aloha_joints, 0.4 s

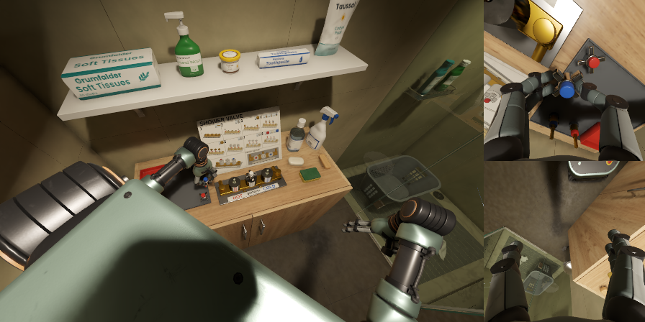R joints 11 4 103 4 -114 -89, 461 -257 1013, 0 0 -100, 0 100 0, 126, tips 0 -75 146, 12 74 147, -12 74 147. L joints -8 34 99 34 -90 -5, 379 402 927, 0 -1 -100, -98 17 0, 28, tips 0 23 144, 12 -23 146, -12 -23 146. Torso joints 909. Base. Head 32 54. Camera 115 39 1661, 50 31 -81, 53 -85 0
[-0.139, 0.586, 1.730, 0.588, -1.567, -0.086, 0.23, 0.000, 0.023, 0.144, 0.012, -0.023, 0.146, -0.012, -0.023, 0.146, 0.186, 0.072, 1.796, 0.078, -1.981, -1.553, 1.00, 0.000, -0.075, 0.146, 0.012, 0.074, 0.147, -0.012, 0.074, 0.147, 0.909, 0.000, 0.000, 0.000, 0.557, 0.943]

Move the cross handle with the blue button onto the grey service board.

[-0.156, 0.589, 1.559, 0.593, -1.401, -0.199, 0.11, 0.000, 0.010, 0.140, 0.012, -0.011, 0.143, -0.012, -0.011, 0.143, 0.186, 0.073, 1.795, 0.078, -1.981, -1.553, 1.00, 0.000, -0.075, 0.146, 0.012, 0.074, 0.147, -0.012, 0.074, 0.147, 0.909, 0.000, 0.000, 0.000, 0.557, 0.943]
